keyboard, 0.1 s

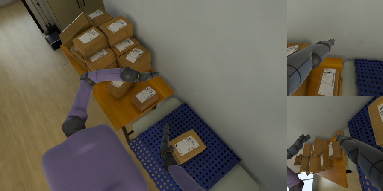R 28 983 357, -71 -11 69, 53 56 64, 26, tips 52 88 63, 26 129 85, 7 129 85. L 13 924 613, 42 86 -29, -42 -10 -90, 27, tips 52 -88 63, 26 -130 84, 7 -130 84. Camera 1198, -3 86 51, 100 4 0

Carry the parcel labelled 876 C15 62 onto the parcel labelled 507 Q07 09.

R> a13 r1 w15 q1 j1 x1 L> a10 r1 w20 i3 e1 j1
